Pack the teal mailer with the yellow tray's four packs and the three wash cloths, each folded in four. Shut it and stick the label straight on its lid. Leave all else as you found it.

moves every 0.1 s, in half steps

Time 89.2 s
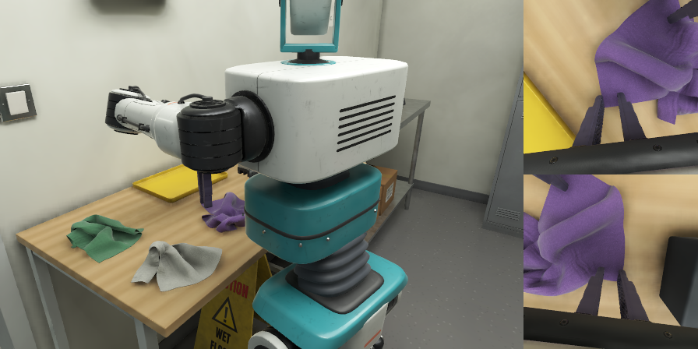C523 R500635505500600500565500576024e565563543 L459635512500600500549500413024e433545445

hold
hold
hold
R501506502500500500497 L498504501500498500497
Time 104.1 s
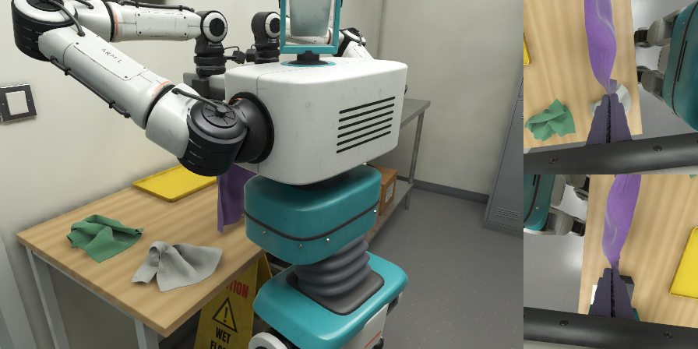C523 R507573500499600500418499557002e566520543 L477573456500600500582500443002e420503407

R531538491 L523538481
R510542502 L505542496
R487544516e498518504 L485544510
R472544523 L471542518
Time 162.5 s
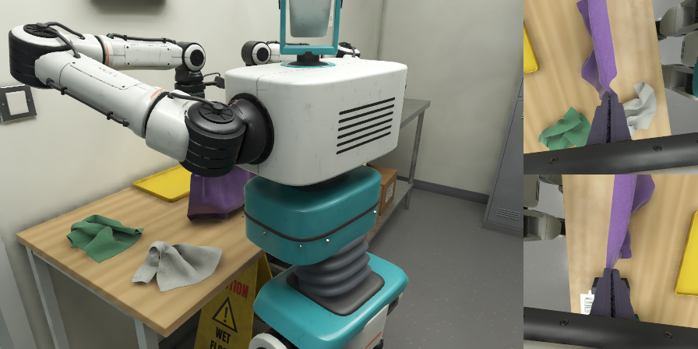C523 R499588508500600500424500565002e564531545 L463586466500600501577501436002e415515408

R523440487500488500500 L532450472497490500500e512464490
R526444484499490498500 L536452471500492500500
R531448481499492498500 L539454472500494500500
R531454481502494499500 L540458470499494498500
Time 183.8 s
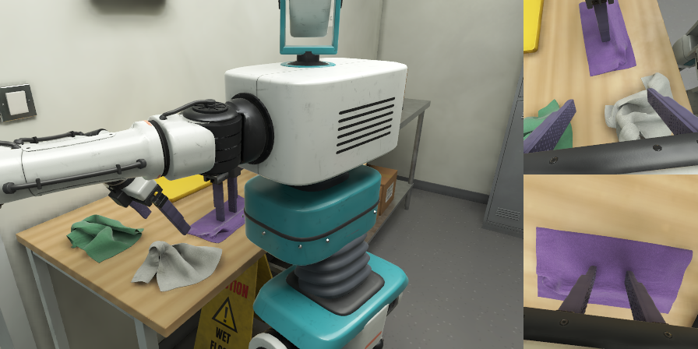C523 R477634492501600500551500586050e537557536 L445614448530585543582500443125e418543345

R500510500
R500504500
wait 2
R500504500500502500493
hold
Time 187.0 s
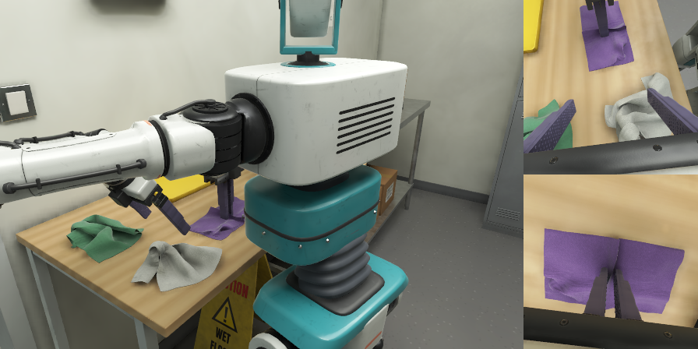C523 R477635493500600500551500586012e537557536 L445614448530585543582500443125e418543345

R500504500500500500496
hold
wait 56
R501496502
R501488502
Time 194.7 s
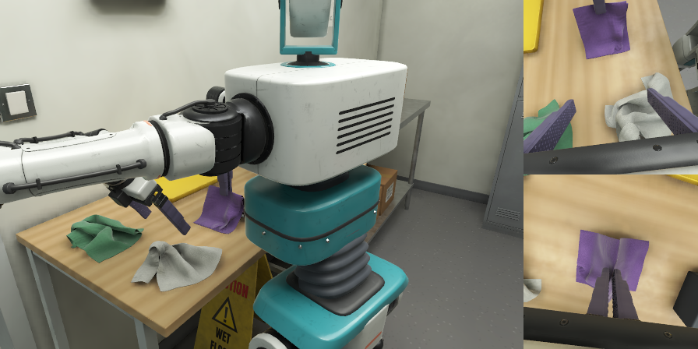C523 R477615493500600500551500586007e537547538 L445614448530585543582500443125e418543345

R500458500
R500458500
R500458500
R500460500
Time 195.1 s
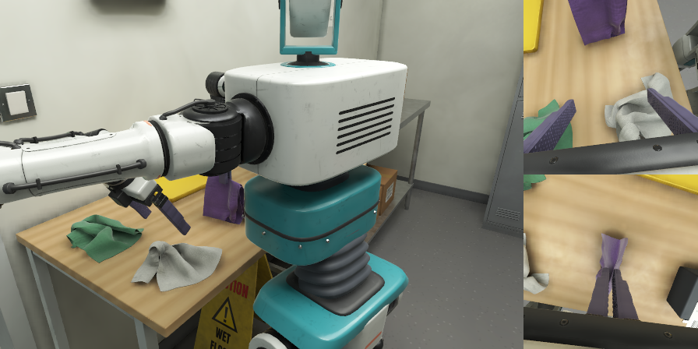C523 R477606492500600500551500586007e537543538 L445614448530585543582500443125e418543345

R500466500
R500476500
R499488498
hold
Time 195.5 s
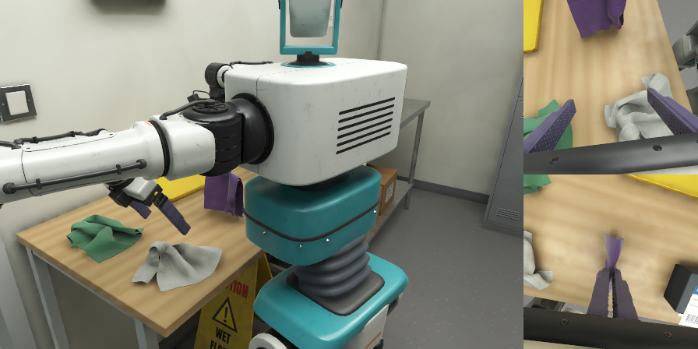C523 R477601492500600500551500586007e537540538 L445614448530585543582500443125e418543345

hold
hold
hold
hold
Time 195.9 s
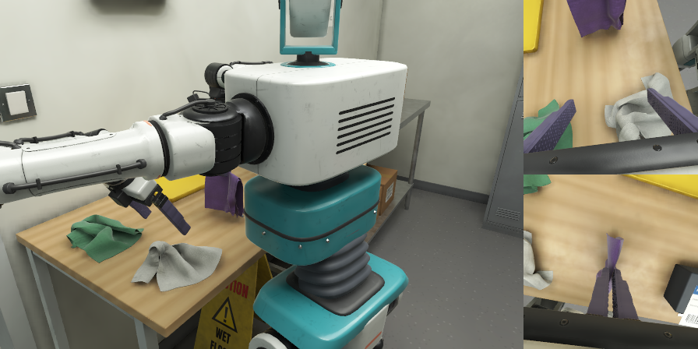C523 R477601492500600500551500586007e537540537 L445614448530585543582500443125e418543345

hold
hold
hold
hold
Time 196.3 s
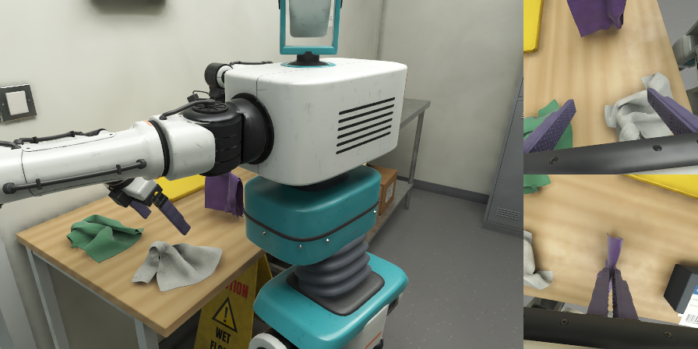C523 R477602492500600500551500586007e537540537 L445614448530585543582500443125e418543345

hold
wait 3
R508486507
R516470513
R525454521
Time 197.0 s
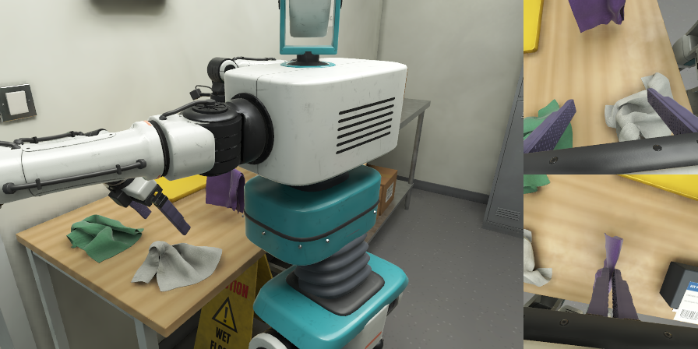C523 R479598494500600500551500586007e539539538 L445614448530585543582500443125e418543345

R531444526e537466514
R537442530
R538446534500500500500
R541454541
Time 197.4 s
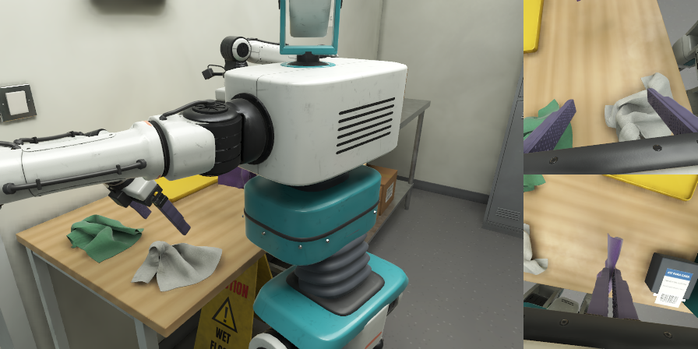C523 R486586500500600500551500586007e548533542 L445614448530585544582500443125e418543345

R543460547e560474514
R546470551e568470512
R547478555e566482509
R546486558
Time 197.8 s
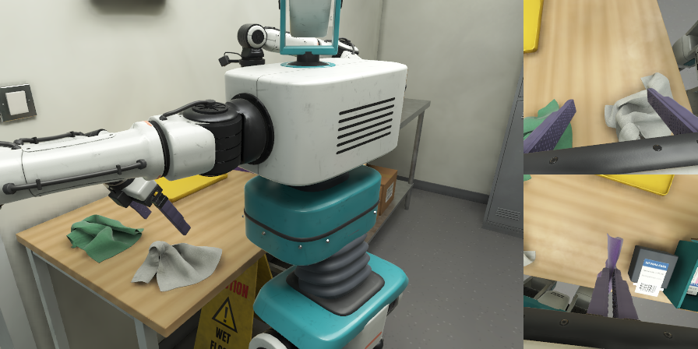C523 R498579513500600500551500586007e562528544 L445614448530585543582500443125e418543345

R545490559
R548492559
R546492561
R546492561
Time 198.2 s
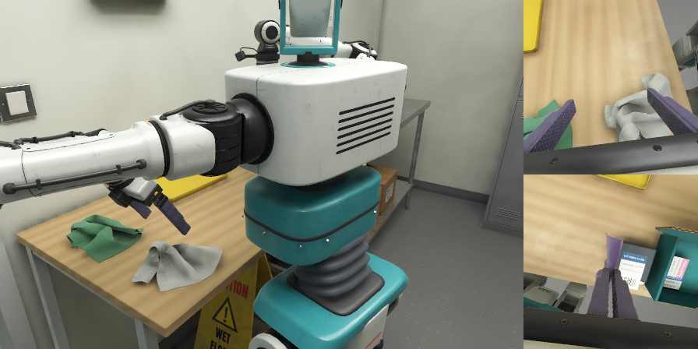C523 R508577526500600499551501586007e576530545 L445614448530585544582500443125e418543345

R546492561
R546494561
R544496562
R544496562
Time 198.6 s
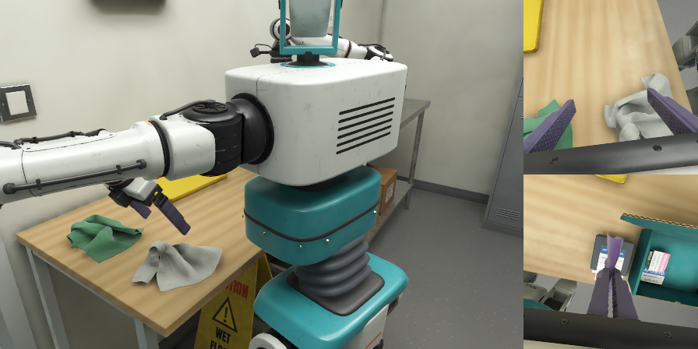C523 R518575540500600499551501586007e588533544 L445614448530585544582500443125e418543345

R543496560e541500490
R542498561
R543498563
R543500563
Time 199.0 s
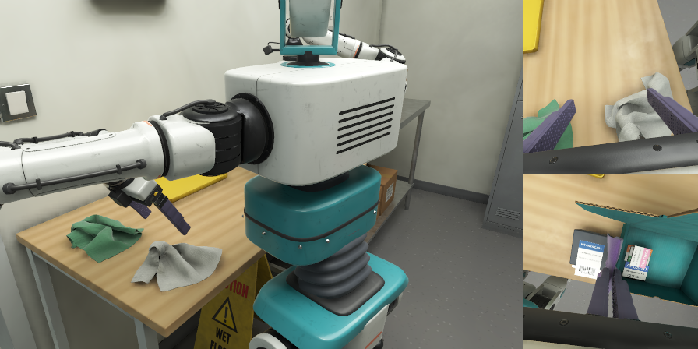C523 R528575553500600499551501586007e597534541 L445614448530585544582500443125e418543345

R543500563
R543500563
R541500564
R543500563
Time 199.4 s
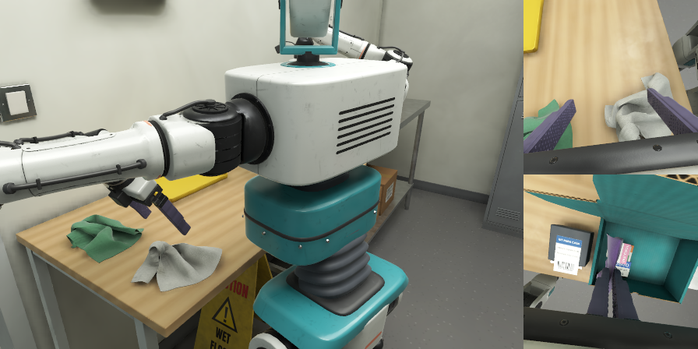C523 R536575566500600499551501586007e601535540 L445614448530585543582500443125e418543345

R542500561
R543500563
R541500564
R541500564e503494497
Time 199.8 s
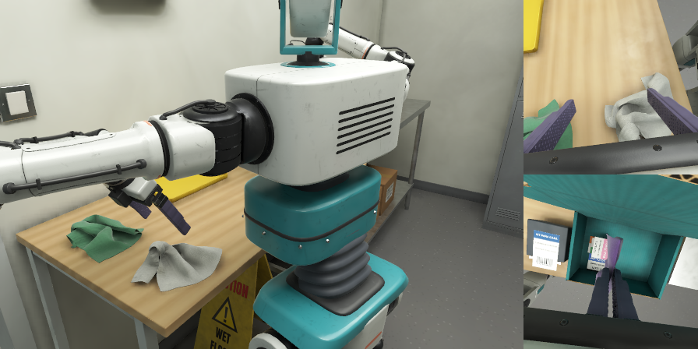C523 R547575581500600499551501586007e603536539 L445614448530585544582500443125e418543345

R542500561
R542502561
R540506563
R539516561
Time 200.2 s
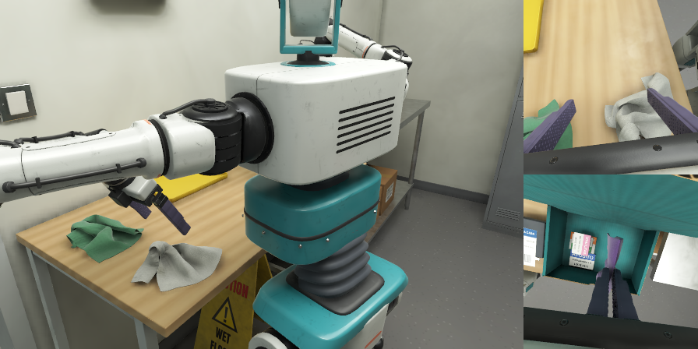C523 R557576595500600499551501586007e601535540 L445614448530585543582500443125e418542345

R537530555
R531546545
R523560535
R516568526
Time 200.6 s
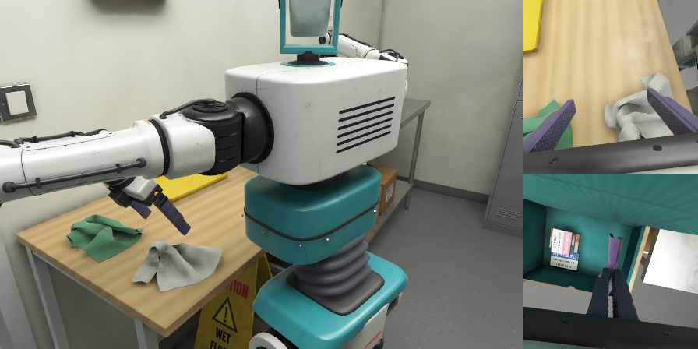C523 R563587604500600499551501586007e599537541 L445614448530585543582500443125e418542345

R511568517
R508558509
R505542506
R503520503
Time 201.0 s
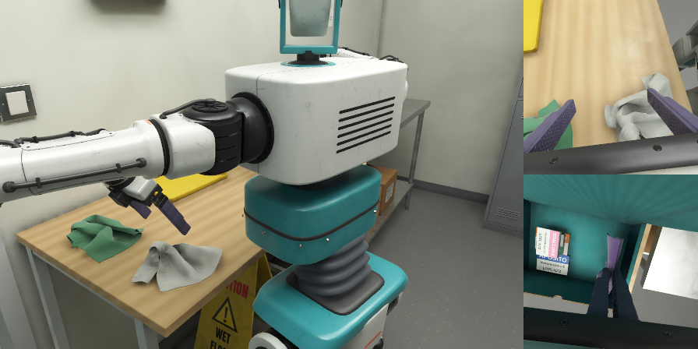C523 R565599606500600500551500586007e600541541 L445614448530585543582500443125e418542345

hold
hold
hold
hold
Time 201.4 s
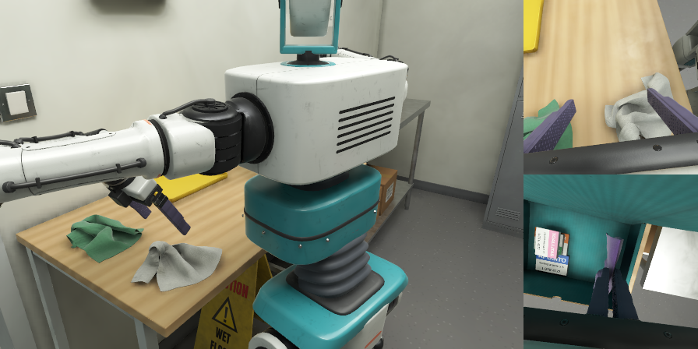C523 R565599606500600500551500586007e600541541 L445614448530585543582500443125e418542345

hold
R500500500
hold
hold
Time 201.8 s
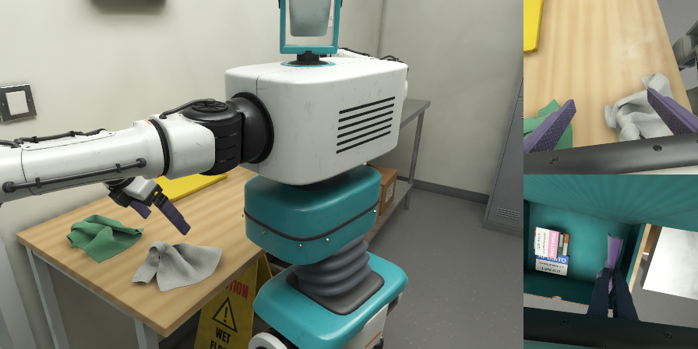C523 R565599606500600500551500586007e600541541 L445614448530585543582500443125e418542345

hold
hold
hold
hold
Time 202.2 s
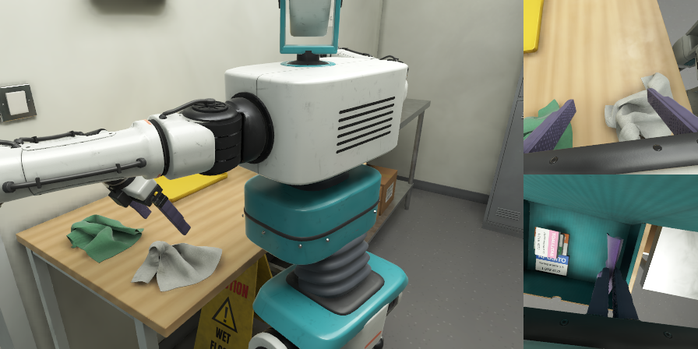C523 R565599606500600500551500586007e600541541 L445614448530585543582500443125e418542345

hold
hold
hold
hold
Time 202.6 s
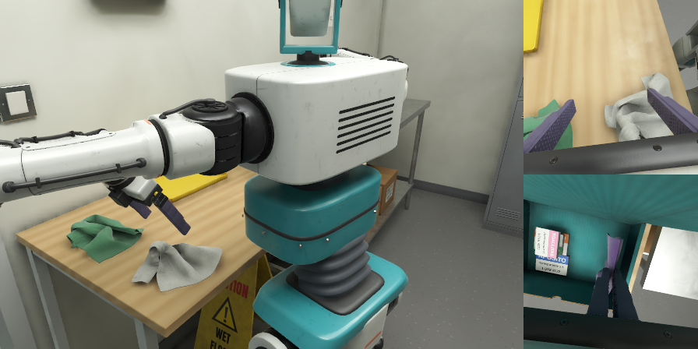C523 R565599606500600500551500586007e600541541 L445614448530585543582500443125e418542345

hold
hold
hold
R501506504500502500500
R503514507
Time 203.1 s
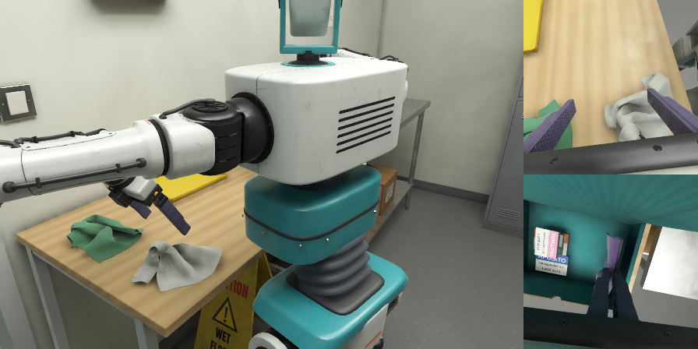C523 R565599606500600500551500586007e600541541 L445614448530585543582500443125e418542345

R507522512500504500500e496498501 Le500502500
R508526514502506499500
R506528511503506497500
R503532503503506497500
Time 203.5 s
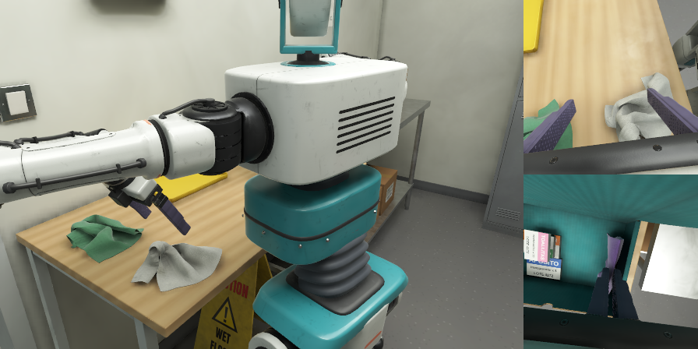C523 R566604609501600500554499584007e599542541 L445614448530585543582500443125e418543345

R496530495506504498500
R492528486509502495500
R489526483509502495500
R489526483507502497500
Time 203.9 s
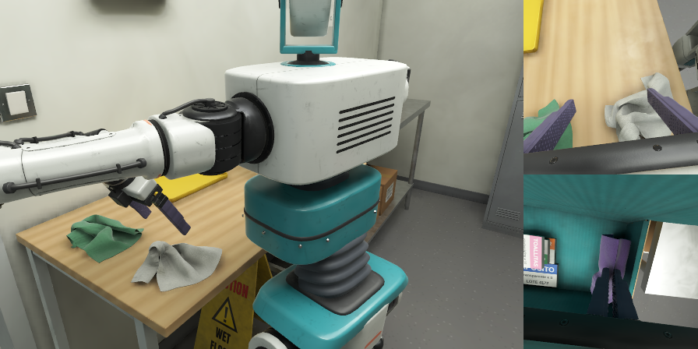C523 R565611606504600506556493582007e603544540 L445614448530585543582500443125e418543345

R489526483506500495500
R489524483508500494500
R488522482509500495500
R488522482509500495500
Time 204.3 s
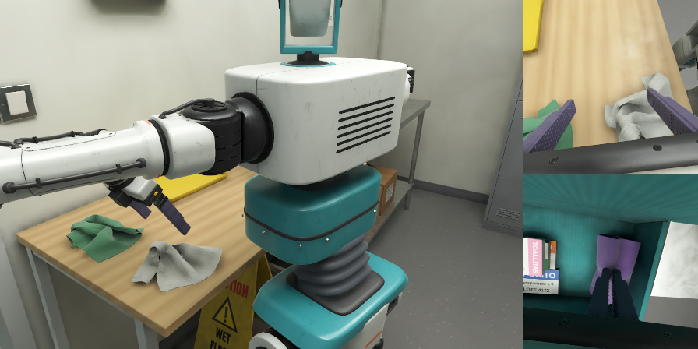C523 R562616603508599511556486582007e606545538 L445614448530585543582500443125e418543345

R488522482509500492500
R487522480509500492500
R485520481511500494500
R487520480511502494500
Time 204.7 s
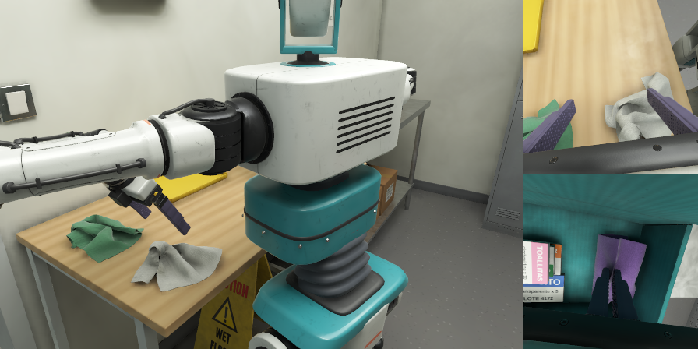C523 R559621599514597520555476580007e607546537 L445614448530585543582500443125e418543345

R487520480508500494500
R487520480508500494500
R487520480509500492500
R487520480511500494500
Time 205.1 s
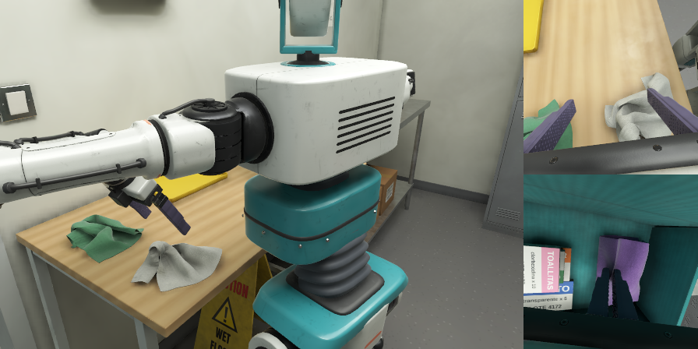C523 R556625595518595526554468578007e606548538 L445614448530585543582500443125e418543345

R488520482511500494500
R488520482509500492500
R490516485508500494500
R491510489505500496500
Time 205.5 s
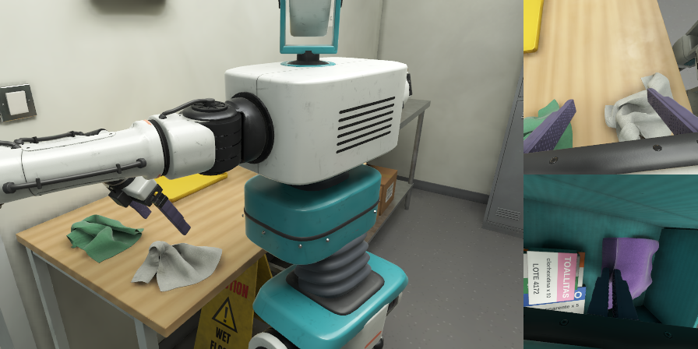C523 R553630590523591534552459575007e604549539 L445614448530585543582500443125e418543345

hold
R499502498
R500502500500500500500
hold
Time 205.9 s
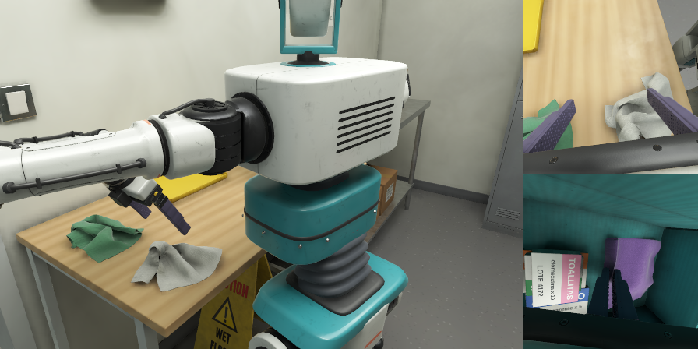C523 R553631590524591534552458575007e604550539 L445614448530585543582500443125e418543345

hold
R497500497
R498500494502500499500
R495500491503500497500
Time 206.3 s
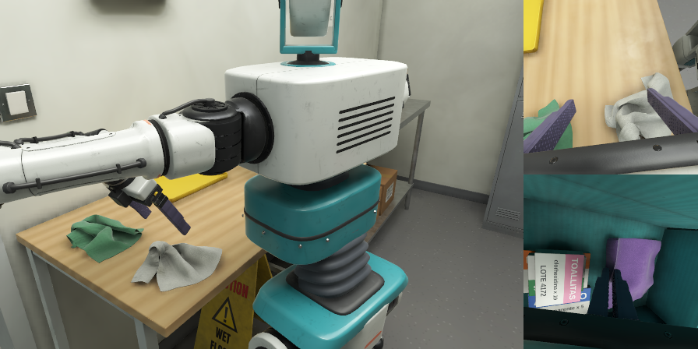C523 R552631589525590535551457574007e604550539 L445614448530585543582500443125e418543345

R492500491503500497500
R492500491503500497500e491494505
R497500493
R497500497
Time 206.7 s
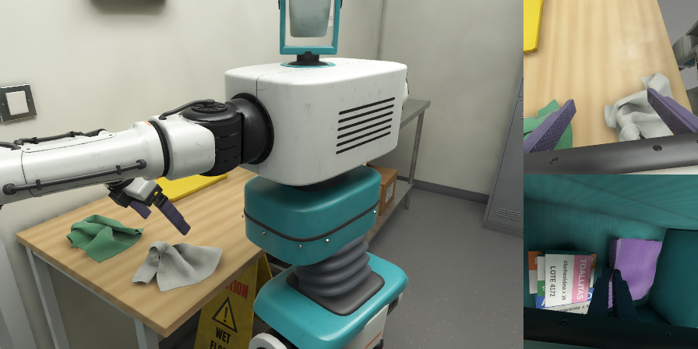C523 R551631587526589537551455573007e602549540 L445614448530585543582500443125e418543345

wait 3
R500498500500500500511
hold
R500500500
hold
hold
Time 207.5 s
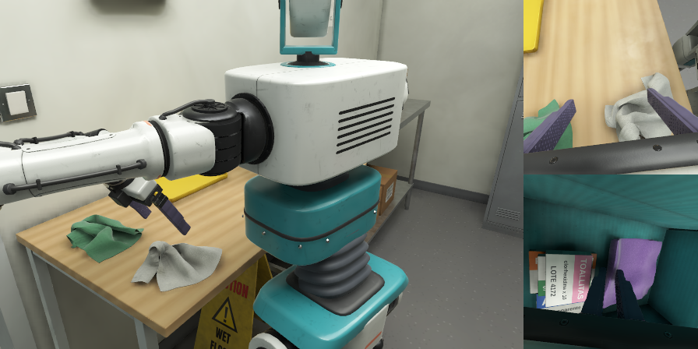C523 R551631587526589537551455573018e602549540 L445614448530585543582500443125e418543345

hold
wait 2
R497496497
R495492494
R494488492
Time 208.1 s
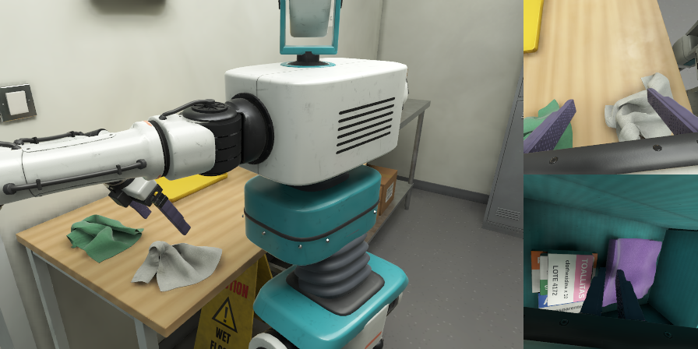C523 R550630586526589537551455573018e602549540 L445614448530585543582500443125e418543345

R494486489
R495482491
R497480493
R497480493
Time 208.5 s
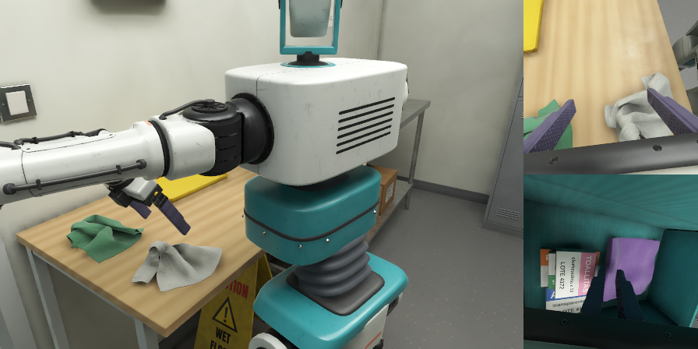C523 R549626584526589537551455573018e602548540 L445614448530585543582500443125e418543345

R496476495500500500503
R496464495495500504500
R497454497491500508505
R500450500486500508500
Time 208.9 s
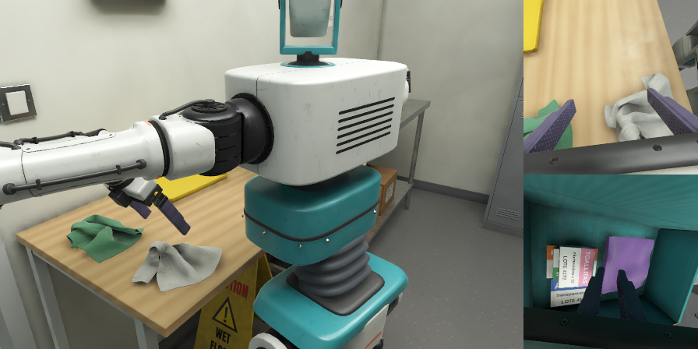C523 R548618583523591534552459575023e604546539 L445614448530585543582500443125e418543345

R503450503483500511503
R503450503483500511500
R504450505483500511503
R504448505483500511500
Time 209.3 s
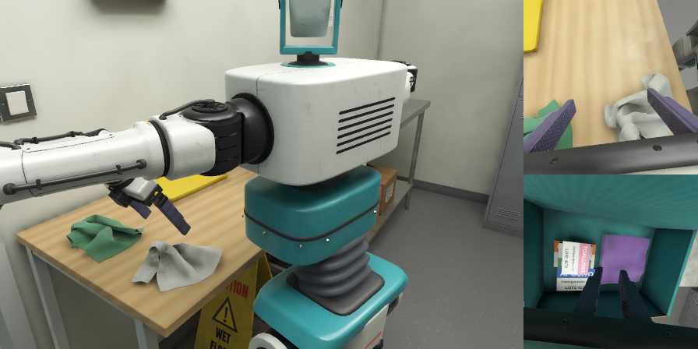C523 R549607584515596522555473579029e607543538 L445614448530585543582500443125e418543345

R503450503483500511500
R501460502486500508500
R501472502491500505500
R501486502495500504500
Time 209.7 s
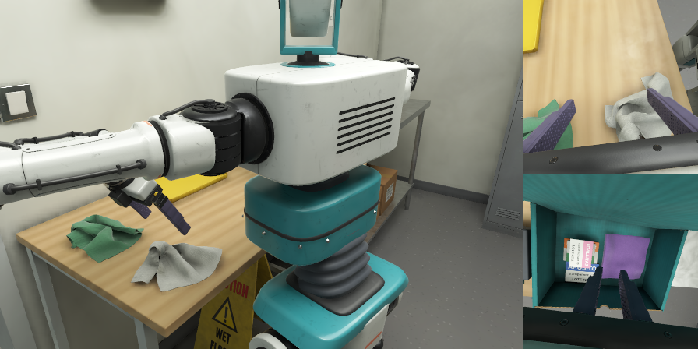C523 R549598584508599512556486582029e608542537 L445614448530585543582500443125e418543345

hold
hold
hold
R489500483499498498500 L502498499497504503500
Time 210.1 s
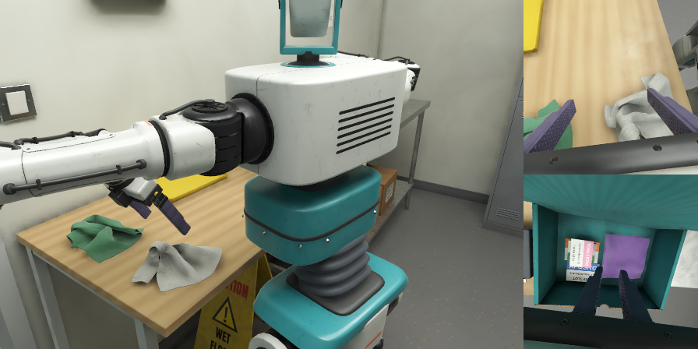C523 R550598584507599511556487582029e608542537 L445614448530585543582500443125e418543345

R477500462497496500503 L500498497495508507489
R464498442495492504500 L502498496493512508500
R455496428493490503504e496494501 L505498496492514509480
R452498421491488505500e488494504 L505496496489516512500
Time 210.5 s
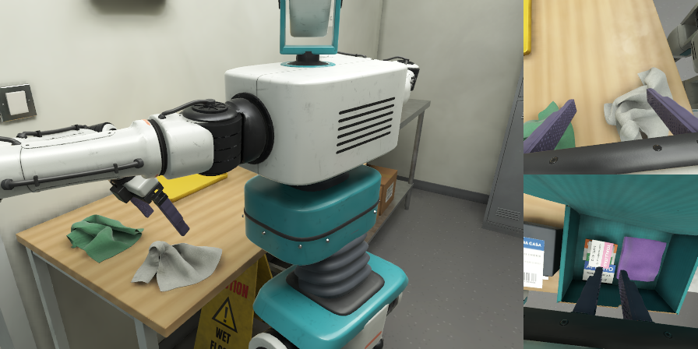C523 R542597573505600508552490585029e607541538 L446613447528588537577502437113e416542349

R451498419491488505506e487498506 L502496496489516512482
R451498419493486503500e486498508 L503496495490518513500e486484534
R451498419493484503500 L503496495488520514489
R451502419493482503500 L503496495488520514500
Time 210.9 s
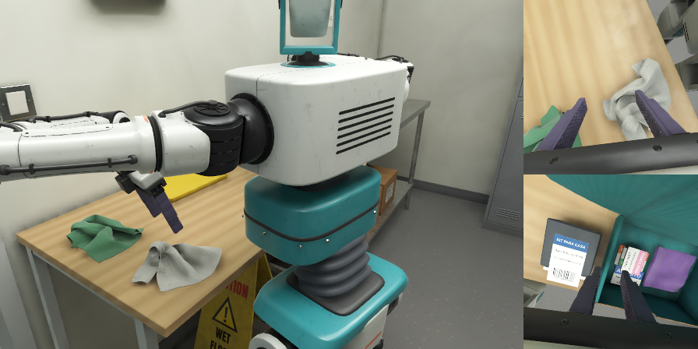C523 R531597555502600504543496590035e603541540 L447612446523594525567503426084e412538357

R452504421494480502500 L505496496488520514488
R453504422496476501500 L505496496488524514500
R453506422496474501503 L505496496488524514492
R453508422497472503500 L503496495491522515500
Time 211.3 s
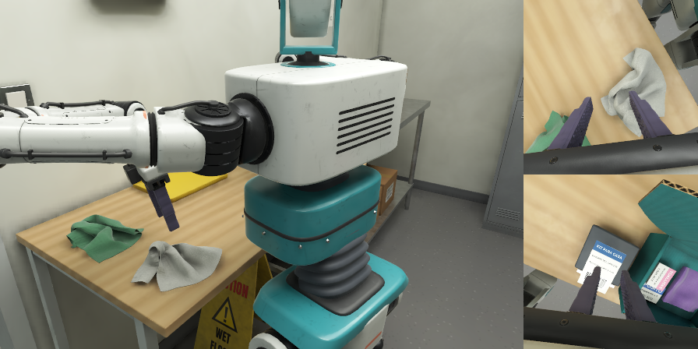C523 R522597540501600501528499596035e594541543 L447611445517597515555503417064e409535367

R455508421498470501500e446498513 L502496496493520513495
R455508421498468501500e438498512 L502498499493516511500
R453510422498468501500e429498508 L502498499493512508495
R451510424500468500500 L502498499495512507500
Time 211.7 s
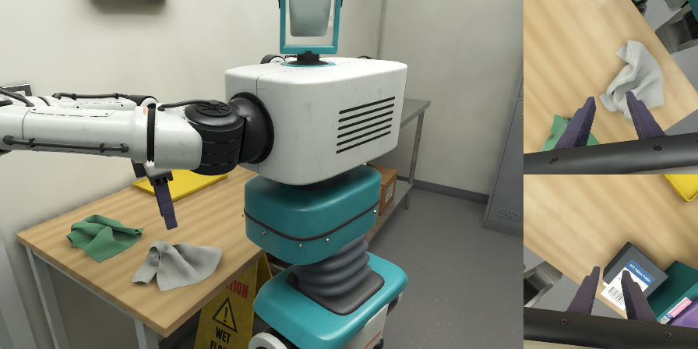C523 R511599522500600500505500600038e580541546 L448611444509599508543503410054e408533374

R453508422500468500503 L502498499497512505495
R453508422498466501500 L502498499495510507500
R453510422498466501500 L502498499495510507495
R453510422498468501500 L502498499495512507500e498486520
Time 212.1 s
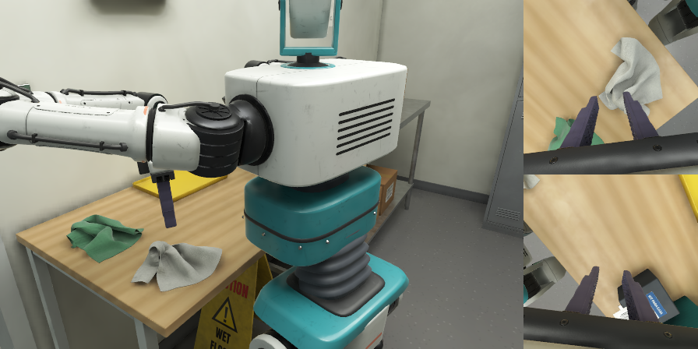C523 R499602503500600501477499597041e561542545 L448610444504600503534501406044e407532378

R454510424500470500500 L500498497495512507500
R463508438500474500500 L502498499497508505500
R475506456498482501500 L502500499498506504500
R488504479498490501500
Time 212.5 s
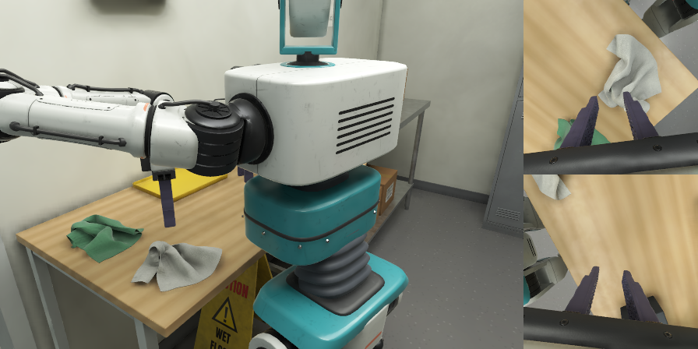C523 R491603490500600501460499591041e545542541 L448610444500600500528500404044e407529382

L500500500500502500497
R500500500 L500500500500500500497
hold
hold
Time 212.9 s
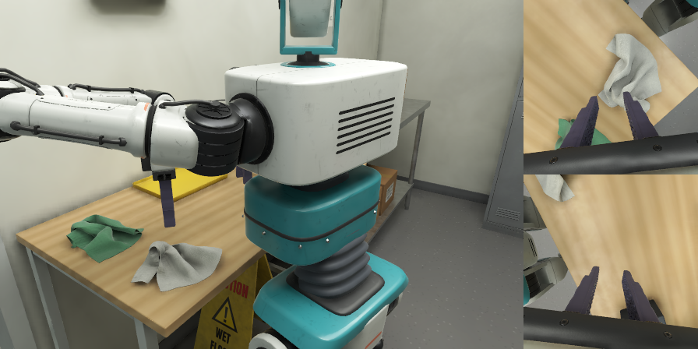C523 R490604489500600500457500590041e544542541 L448610444500600500527500404041e407529382

hold
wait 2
B500500505
B499500518
R499500498 B497500535
